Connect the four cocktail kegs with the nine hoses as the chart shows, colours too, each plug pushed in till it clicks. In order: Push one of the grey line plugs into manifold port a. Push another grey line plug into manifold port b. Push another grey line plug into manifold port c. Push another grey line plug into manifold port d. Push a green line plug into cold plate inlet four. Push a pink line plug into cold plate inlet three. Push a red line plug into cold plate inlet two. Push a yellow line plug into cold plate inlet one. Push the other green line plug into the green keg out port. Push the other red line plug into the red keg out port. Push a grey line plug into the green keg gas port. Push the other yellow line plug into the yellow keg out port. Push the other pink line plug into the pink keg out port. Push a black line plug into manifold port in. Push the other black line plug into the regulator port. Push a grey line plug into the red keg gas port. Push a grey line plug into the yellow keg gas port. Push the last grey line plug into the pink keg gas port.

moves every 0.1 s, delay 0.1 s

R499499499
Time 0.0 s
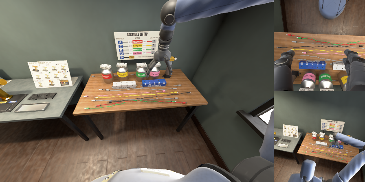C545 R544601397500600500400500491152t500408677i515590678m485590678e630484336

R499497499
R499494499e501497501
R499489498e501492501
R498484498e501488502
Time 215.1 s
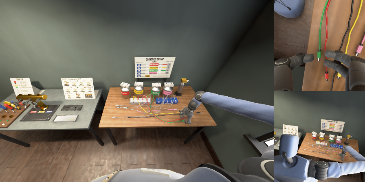C545 R628734377500600500485500599028t500474658i515524660m485524660e682598296

R499523499
R500522500e494509506
R499518500
R500511499
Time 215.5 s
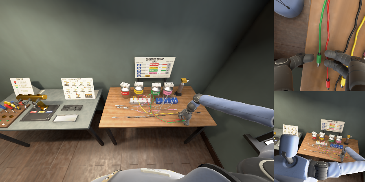C545 R628744377500600500485500599028t500474658i515524660m485524660e679602298

R500505498
Ri500501501m500500501
Ri500501502
Ri500501502m500500502
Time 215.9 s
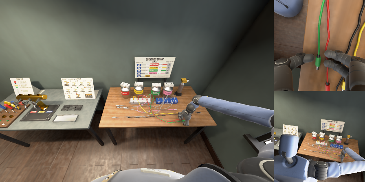C544 R629746378500600501485499599027t500474658i515523659m485524659e679603298

hold
Ri500502503
hold
Ri500502503
Rt500504500i500498502m500497501
Rt500505500i500496501m500496501
Rt500505500m500495500
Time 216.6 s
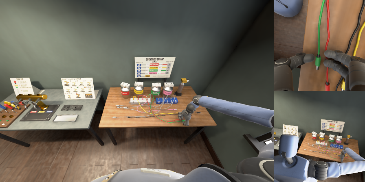C544 R629746378500600501485499599025t500476658i515523659m485523660e679603298

R500503496499499499500t500504500i500501501m500500501
Rt500503500m500501500
Rt500503500
Rt500503500
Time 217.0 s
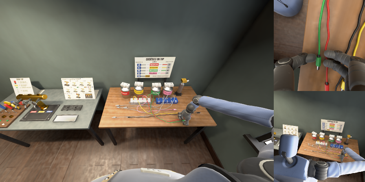C544 R629746378500600501484499599020t500481659i515523659m485523660e679603298

Rt500503500i500501501
Rt500503500m500501501
hold
Rt500502500i500501501
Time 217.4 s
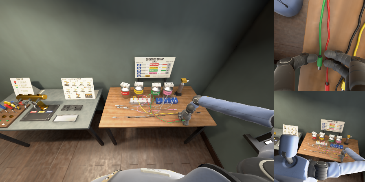C544 R629746378500600501484499599017t500484658i515523659m485524659e679603298

Rt500502500
Ri500501502
Rt500502500
Rt500502500i500501502
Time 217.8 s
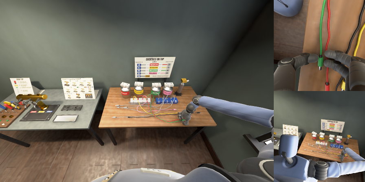C544 R629746378500600501484499599016t500486658i515524659m485524659e679603298

hold
hold
Rt500501501
Rt500502501
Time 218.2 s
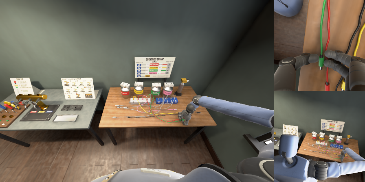C544 R629746378500600501484499599014t500488658i515524659m485524659e679603298

Rt500502500
Rt500502500
Rt500503497i500497500m500496499
Rt500508493i500492498m500491497
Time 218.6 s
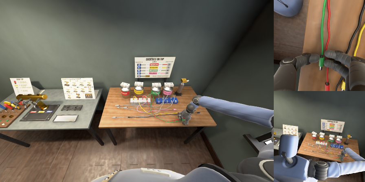C544 R629746378500600501484499599012t500489659i515524659m485524659e679603298

Rt500513490i500487496m500486495
R499501497t500511492i500489496
R499495497
R499489497t500512492i500492497
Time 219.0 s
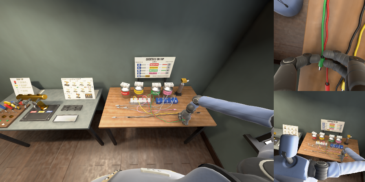C545 R628746378500600501484499599006t500492657i515518657m485522658e679603298

R499482498i500492497m500487496
R499478499m500487495
R499485500t500513491i500491496
R499494499m500486495
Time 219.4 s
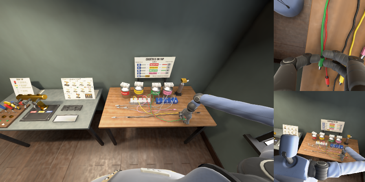C545 R628740377500600501484499599005t500491657i515517658m485521659e680600297

hold
Rt500514491
hold
hold
hold
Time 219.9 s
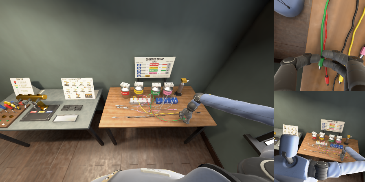C545 R628739377500600500484500599005t500492658i515517658m485521660e680600297

Rt500514490i500490495m500485494
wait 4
R498484500502503501500
R497469502505505503500
R495461513508508505500
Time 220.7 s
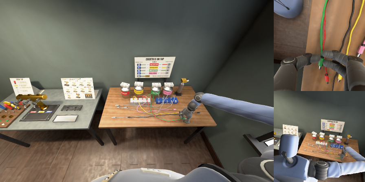C545 R628735377499600502487498599004t500492658i515516658m485521660e681599296

R490462525510510507500
R487468535510511509500
R486475539510511510500
R486479540510511511500e502496498
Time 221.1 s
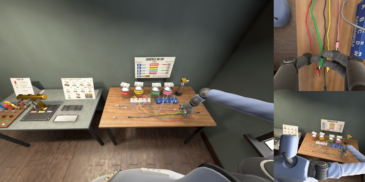C544 R624721390490598517503483599004t500492658i515516658m485521660e686593291

R486480539510511512500
R485480537510510513500
R485480534510509514500
R485480533510509515500
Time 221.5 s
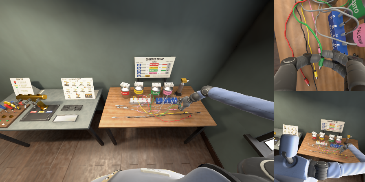C545 R617713407477592532522473594004t500492658i515516658m485521660e686592290

R484480532509509515500
R483479531509508515500
R482478530509508515500
R482478529510508515500
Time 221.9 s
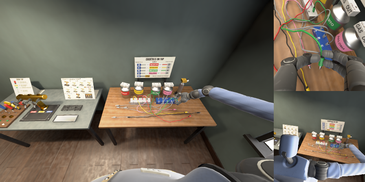C545 R609704422463580546540469586004t500492658i515516658m485521660e686594289

R481478528510508515500e498509498
R480477527510508515500e497510500
R480476526510508515500
R479477525510509515500
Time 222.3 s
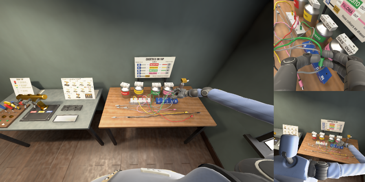C545 R601694435453564561557469576004t500492658i515516658m485521660e685597289

R479476525510509515500
R478476524511509514500
R477476523511509514500
R475474522510510514500
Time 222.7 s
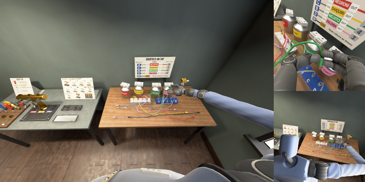C545 R592684447451545574572473564004t500492658i515516658m485521660e682605290

R474474521510510514500
R473473521510510514500e482529509
R473476523510509514500e478532512
R472484530510509514500e469540517
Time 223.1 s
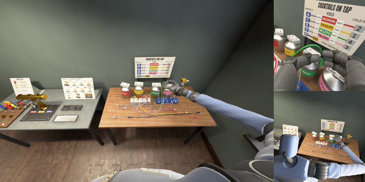C545 R581672457454524586585482550004t500492658i515516658m485521660e676616292

R473496536509509514500e460546522
R477507538506506509500e459540526
R482514535e464528526
R487517526e472519521
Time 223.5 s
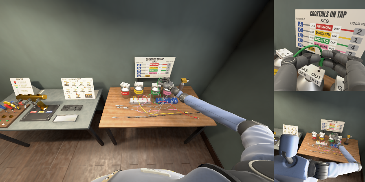C545 R573671471460510591591492541004t500492658i515516659m485521660e662632301

R492517515501501500500e479514514
R496511505
R498503500
hold
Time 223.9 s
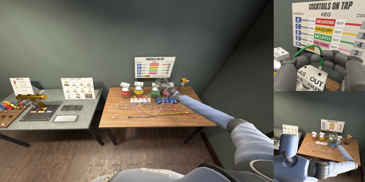C545 R569678479460508591591492540004t500492658i515515658m485521660e654637307

hold
hold
hold
hold
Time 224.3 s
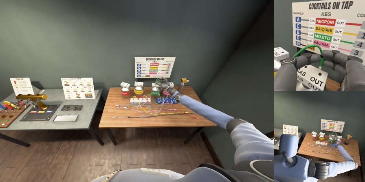C545 R569678479461508592591492540004t500492658i515516659m485521660e653638307

hold
hold
hold
hold
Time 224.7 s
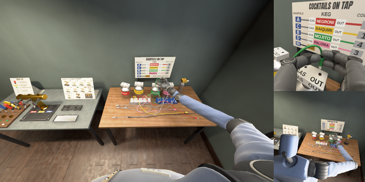C545 R569678479461508592591492540004t500492658i515516659m485521660e653638307

hold
hold
R500502499
R501507499
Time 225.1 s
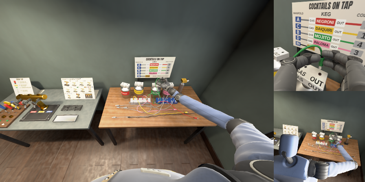C545 R569678479461508592591492540004t500492658i515516659m485521660e653638307

R501508498
R501506499499500500500
R500505499
R499504499
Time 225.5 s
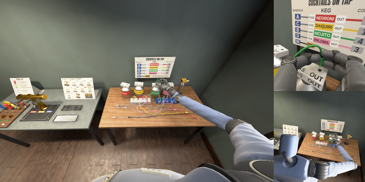C545 R570682479461509591591492540004t500492658i515515658m485521660e652639307

R498504498
R499504499
R499505499
R499506499
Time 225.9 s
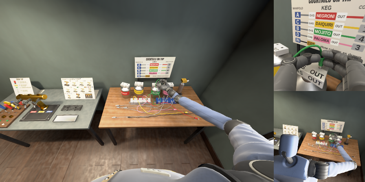C545 R570684479461509591591492540004t500492658i515515658m485521660e651640307

R499508498
R499509499
R499510499
R500511498e496503503
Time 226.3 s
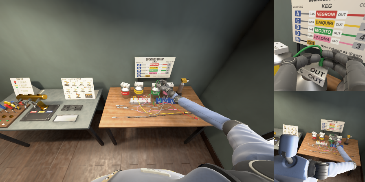C544 R570686479461509591591492540004t500492658i515516658m485521660e650642307

R500511498
R499506499
R499503498
R499499498
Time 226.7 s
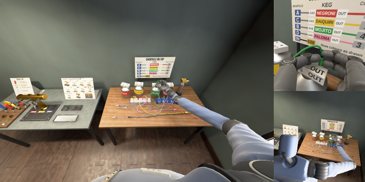C544 R570688480461509592591492540004t500492658i515516658m485521660e650642308

R499498498
hold
hold
Rt500512493i500493498m500487496
R500498497t500495505i500505507m500500505
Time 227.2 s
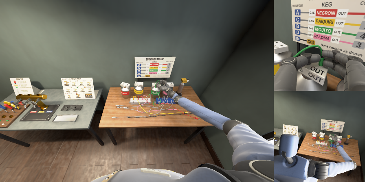C545 R570687479461509591591492540004t500492659i515516658m485521660e650641307

Rt500473513i500520513m500515511
R499498497t500470513i500526514m500523513
R501496490t500464509i500525510m500524510
R507493480t500473502i500513504m500513504
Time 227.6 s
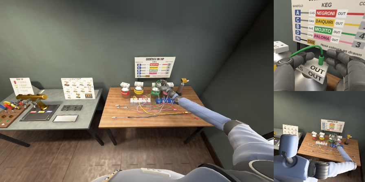C545 R570687478461509591591492540046t500468671i515536672m485536672e651641307

R517490472t500479499m500504501e522489480
R525488468500500499500t500490496e528483477
R531487467497500498500t500500495e534474476
R534486466493500497500t500506498
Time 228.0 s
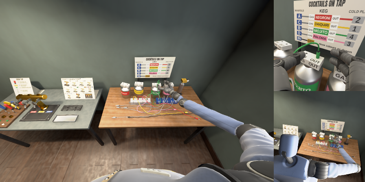C545 R577684468461510592591492540077t500445672i515544674m485545675e661636298

R531485463490500496500t500508502
R523486458489499495500t500506504
R516486455488499495500t500504503
R511487454489499495500e529454478
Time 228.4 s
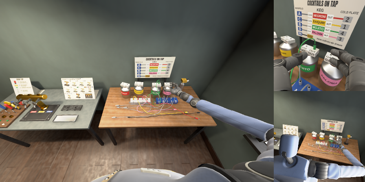C545 R590679452462524590591492540070t500452671i515544674m485544675e677620286

R507488459491499496500
R505490466493500497500
R502495480
R500497494498499500500
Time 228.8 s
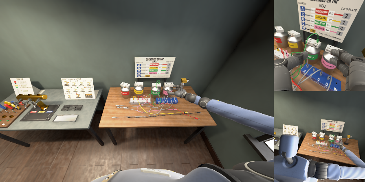C544 R595675433465539585591492541068t500454673i515544674m485544675e687603278

R499499500499499500500
hold
hold
hold
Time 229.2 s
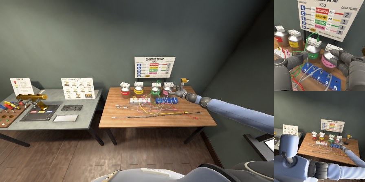C545 R595675433464539585590493542068t500454673i515544674m485544675e688602277

R507502503498498498500t500506493i500492487m500491487
R517508508496496496500t500512487i500488485m500488485
R527514512493495494500t500512487i500489487m500489487
R534519512491493492500t500508492i500490495m500490495
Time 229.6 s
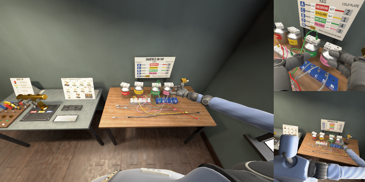C544 R600678436462544581588491546049t500463664i515534662m485534663e688601278

R539520507489492491500i500494499m500494499
R541522499488491490500t500502499i500495500m500495500
R541521490487491489500t500504500i500496500m500496500e501486510
R539519484487492488500t500506500
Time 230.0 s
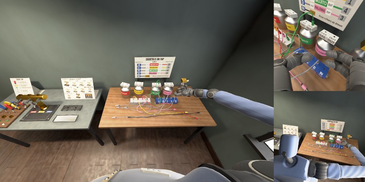C545 R617689437460561568580487558036t500469658i515527660m485527660e688597281

R537517479487493488500t500500499i500497500m500497500
R534519475487493488500t500502498i500494498m500495498
R533518473487493488500t500501500i500499500m500499500
R532517472487493487500t500506498i500496498m500496498
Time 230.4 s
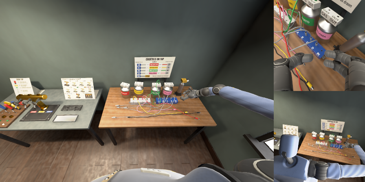C545 R634698428465578552571486569028t500472657i515522659m485522659e689591283

R531517470487493486500t500501501i500501501m500501501
R530517469488493486500t500501501i500502501m500502501
R529517466488493487500
R529516464488493487500
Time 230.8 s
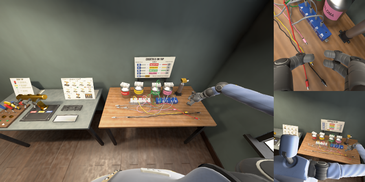C545 R648707414477591534560486579026t500474658i515523660m485523660e689589284

R528516462488493487500
R527516461488493488500e498499506
R526519460488493489500
R523522463489493491500
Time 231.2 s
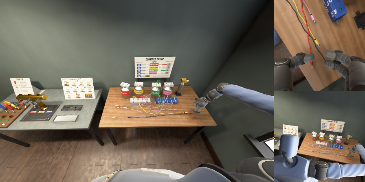C545 R661715398490598516549490587027t500475658i515524660m485524660e689587284

R518528470490494493500
R512532479491495494500
R505530489493496496500
R500524497496498498500
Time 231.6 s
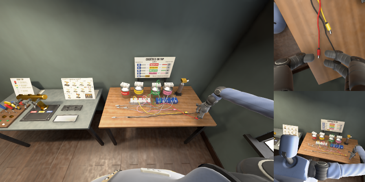C544 R669728386499600502541498591027t500475658i515524660m485524660e687591287

R498513499
hold
hold
hold
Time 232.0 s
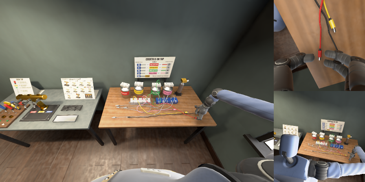C545 R669733386500600500540500592027t500475658i515524660m485524660e685595290

hold
hold
hold
R499509501500499499500
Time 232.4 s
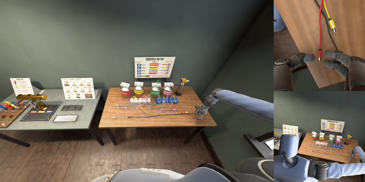C545 R669733386500600500540500592027t500475658i515524660m485524660e685595290

R498520502500498499500
R498525502
R499523501500499500500e490515511
R499519499e492511509
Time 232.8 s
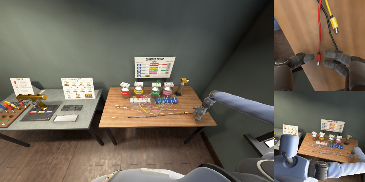C545 R669742387500600500538500592027t500475658i515524660m485524660e682600293

R500513498501499499500
R499506499
hold
R499499499500500500500
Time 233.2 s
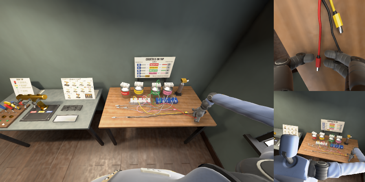C545 R669747387501600500537500593026t500475658i515524660m485524660e680602295

hold
hold
Rt500505500i500496500m500495500
hold
Ri500495500
